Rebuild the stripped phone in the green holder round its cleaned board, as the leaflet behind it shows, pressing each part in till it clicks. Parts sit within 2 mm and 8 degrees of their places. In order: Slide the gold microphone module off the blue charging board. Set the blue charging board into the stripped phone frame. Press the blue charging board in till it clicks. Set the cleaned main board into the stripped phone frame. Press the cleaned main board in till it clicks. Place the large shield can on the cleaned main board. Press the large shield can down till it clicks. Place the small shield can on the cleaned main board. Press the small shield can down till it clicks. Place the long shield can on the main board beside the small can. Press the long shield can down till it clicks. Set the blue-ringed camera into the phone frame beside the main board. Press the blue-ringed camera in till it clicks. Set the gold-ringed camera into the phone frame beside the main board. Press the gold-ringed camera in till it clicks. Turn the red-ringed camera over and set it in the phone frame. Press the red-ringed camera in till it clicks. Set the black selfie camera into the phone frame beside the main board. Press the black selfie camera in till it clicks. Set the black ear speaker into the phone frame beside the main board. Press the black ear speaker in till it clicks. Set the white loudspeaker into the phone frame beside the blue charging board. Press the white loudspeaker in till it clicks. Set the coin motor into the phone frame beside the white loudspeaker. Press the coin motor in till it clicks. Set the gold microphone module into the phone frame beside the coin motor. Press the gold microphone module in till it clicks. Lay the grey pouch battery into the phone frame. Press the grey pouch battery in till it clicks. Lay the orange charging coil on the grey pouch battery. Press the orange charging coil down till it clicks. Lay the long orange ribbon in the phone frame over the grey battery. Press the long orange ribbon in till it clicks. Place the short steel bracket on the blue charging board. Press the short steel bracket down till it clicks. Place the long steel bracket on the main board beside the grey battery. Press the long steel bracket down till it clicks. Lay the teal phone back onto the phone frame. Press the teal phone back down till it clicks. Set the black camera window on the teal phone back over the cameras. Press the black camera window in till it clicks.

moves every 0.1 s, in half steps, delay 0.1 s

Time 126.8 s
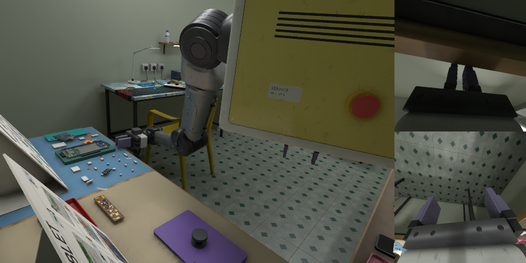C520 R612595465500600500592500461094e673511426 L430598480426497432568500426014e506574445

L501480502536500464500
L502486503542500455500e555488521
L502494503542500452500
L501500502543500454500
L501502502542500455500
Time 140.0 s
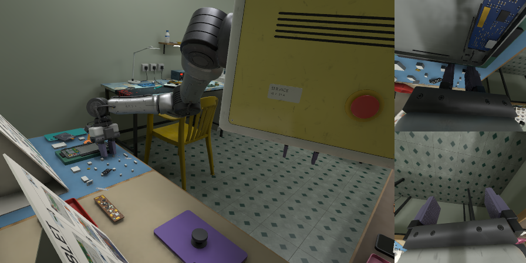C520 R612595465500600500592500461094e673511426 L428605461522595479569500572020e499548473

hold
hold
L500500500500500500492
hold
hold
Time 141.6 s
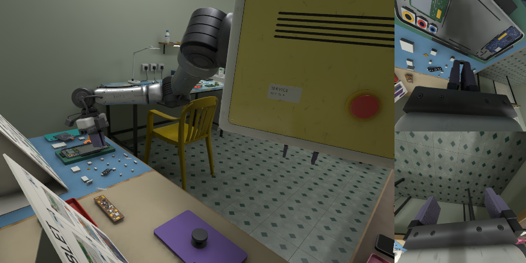C520 R612595465500600500592500461094e673511426 L419595459529595491529500596007e483538476

L456492489500438500500
L456494489500438500500
L456500489500438500500
L456504489501438502500
L456506489501436502500
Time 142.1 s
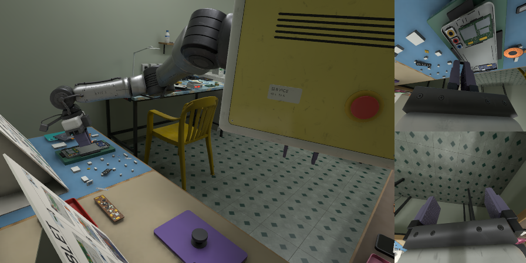C520 R612595465500600500592500461094e673511426 L407594456530595508473500596007e469531473

L457506490500438500500
L463506491500448500500
L471506493500460500500
L482504495500472500500
L489502498500482500500
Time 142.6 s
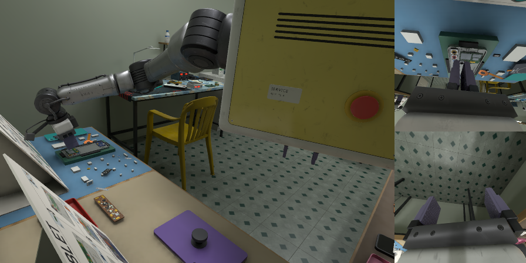C520 R612595465500600500592500461094e673511426 L398595454523595521432500574007e460527470

hold
hold
hold
hold
L500510500
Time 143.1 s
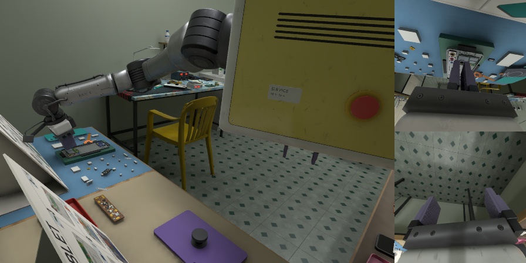C520 R612595465500600500592500461094e673511426 L397595453522595522428500570007e460527470

L500516500
L500518500
L499514498
L499512498
L500508500
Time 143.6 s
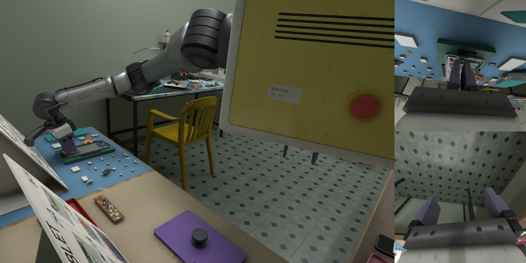C520 R612595465500600500592500461094e673511426 L396599453522595522428500570007e459529469

L501506502
L500504500500500500503
hold
L500500500
L500498500
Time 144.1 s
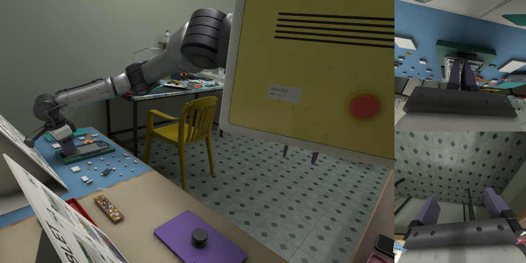C520 R612595465500600500592500461094e673511426 L396600453522595522428500570010e459529468

L500494500
hold
hold
hold
L500502500487500513490
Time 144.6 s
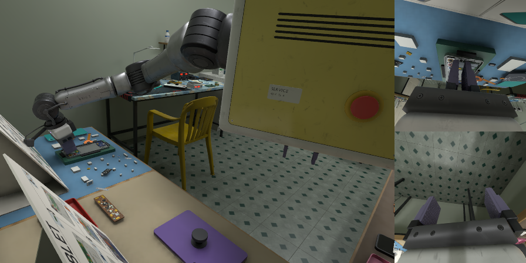C520 R612595465500600500592500461094e673511426 L396599453522595522428500570010e459529469

L500504500475500524500
L504506502470500530500
L502508499471500529500
L499508498482500520500
L497508499
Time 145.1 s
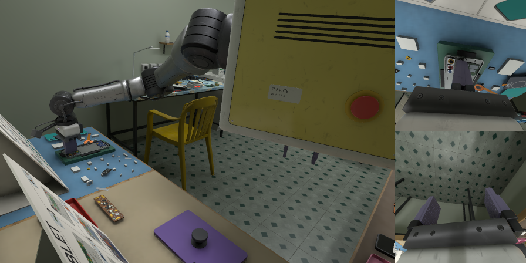C520 R612595465500600500592500461094e673511426 L397601453500600501428500570000e473534474

L497508499
L500512500
L502516499
L503520501
hold
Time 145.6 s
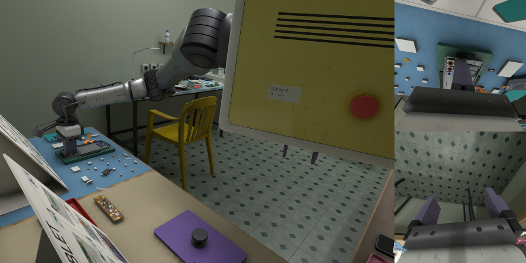C520 R612595466500600500592500461094e673511426 L396601453499600500428500569000e473535474

hold
L502518499
L502512499
L502502499
L499494503502508499514
L495486506502520499500
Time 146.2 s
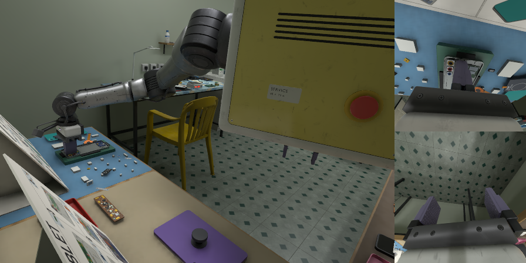C520 R612595465500600500592500461094e673511426 L396601453499600500429500570000e473535474

L490482514500536500500
L485484520500554500500
L483490521499564498500
L481494522500568500500e488506489
L481496522500568500500
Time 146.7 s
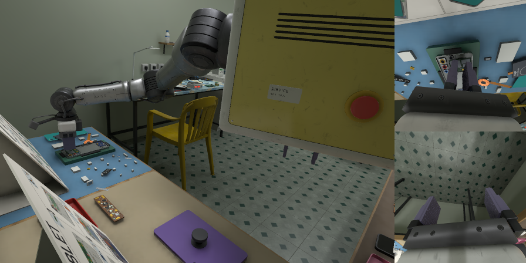C520 R612595465500600500592500461094e673511426 L393598457500600500464500593014e472536472

L481496522500568500500
L481500522500566500500
L481504522502566499500
L482506524502568499500
L482506524500568500500
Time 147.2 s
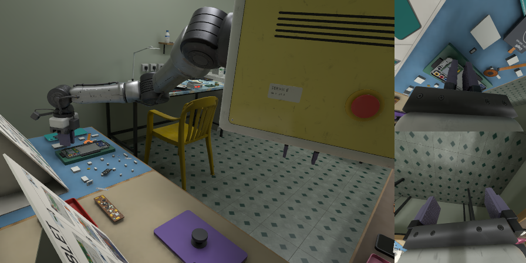C520 R612595465500600500592500461094e673511426 L388598464501600500525500597014e468540468

L483508521500562500500
L485508517501550502500
L489506512501536502500
L494504509500524500500
L496502505500512500500
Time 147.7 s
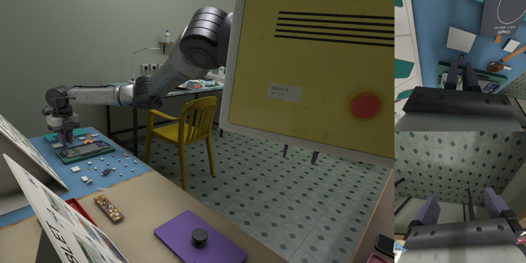C520 R612595465500600500592500461094e673511426 L384599468500600500566500576014e465542464

hold
hold
L502502499500500500500
hold
L500506500
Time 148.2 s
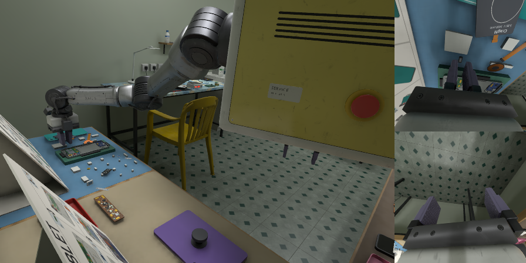C520 R612595465500600500592500461094e673511426 L384600468500600500568500573014e465542464

L498516501
L500522500
L500524500e496502498
L501522502
L499516503
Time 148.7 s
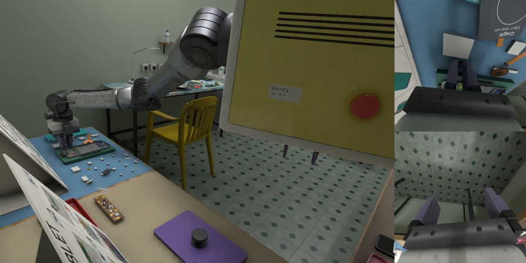C520 R612595465500600500592500461094e673511426 L384605469500600500568500573014e464543463

L500510500
L500506500
L500504500
hold
hold
L499502498500500500493
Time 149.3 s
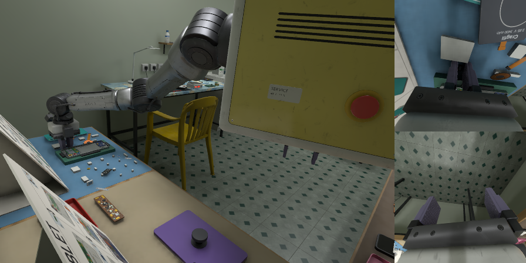C520 R612595465500600500592500461094e673511426 L384606469500600500568500573014e464544462

hold
hold
hold
hold
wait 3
L502484499
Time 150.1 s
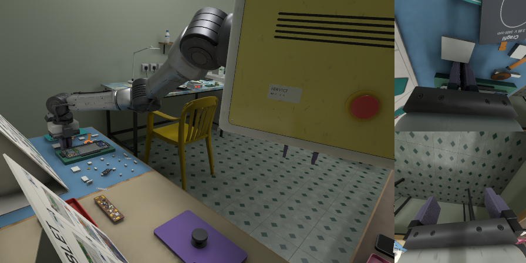C520 R612595465500600500592500461094e673511426 L384606469500600500568500573007e464544462

L503466493
L514454471
L525454444500502500500
L531472435
L527490443500502500500
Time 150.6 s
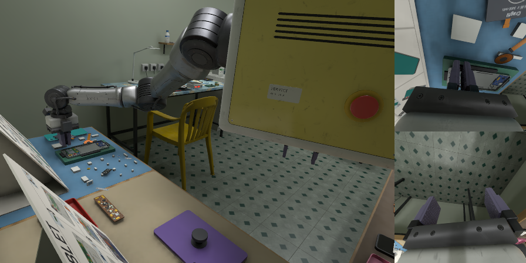C520 R612595465500600500592500461094e673511426 L388597459500600500569500573007e470544466

L517498462499502498500
L510500476
L504500488
hold
hold
